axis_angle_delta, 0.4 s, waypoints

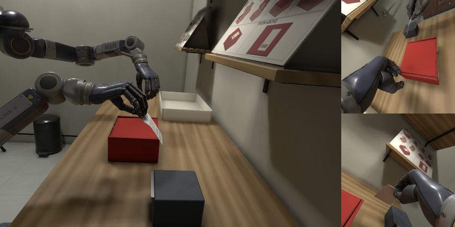R 586 -136 1003, 75 0 -66, 66 -1 75, 0, tips 15 40 123, 21 52 125, 4 52 125, -12 49 121, -28 50 109. L 584 174 972, -3 -9 -100, -61 79 -5, 21, tips 15 -29 125, 21 -64 126, 4 -65 125, -12 -66 121, -27 -68 109. Base. Camera 599 -745 1193, 11 95 -30, 99 -9 9

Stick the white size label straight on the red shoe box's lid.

right position: -2.5 8.8 0.9; rotation: -0.12 -0.90 0.41 0.8; thumb: 0.1 0.7 -0.2; index: 0.0 -0.5 -0.2; middle: 0.0 -0.3 -0.1; ring: 0.0 0.0 0.0; little: 0.0 0.1 0.0
left position: 0.0 0.0 0.0; gripper: 2.0; thumb: 0.0 0.0 0.0; index: 0.0 0.0 0.0; middle: 0.0 0.0 0.0; ring: 0.0 0.0 0.0; little: 0.0 0.0 0.0
base: 0.0 0.0 0.0
